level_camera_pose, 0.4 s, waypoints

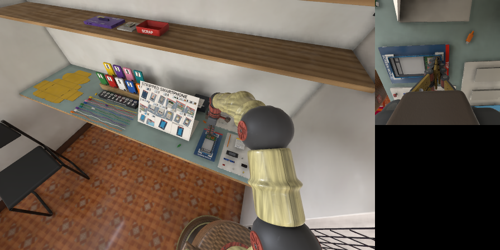R 155 763 533, 0 100 1, 38 0 92, 0. Camera 1613, 0 79 61, 100 0 0
R539691383500600501538500592000

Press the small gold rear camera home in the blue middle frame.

R540694381
